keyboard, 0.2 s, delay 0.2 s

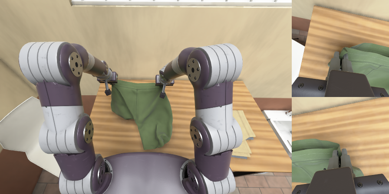R 99 569 521, 0 88 48, 100 0 -1, 9. L -199 552 527, 0 88 48, 100 1 0, 8. Base. Camera 1605, 0 80 60, 100 0 0

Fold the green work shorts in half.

R> d11 r41 s4 i4 x3 L> d6 r37 s4 i4 x3
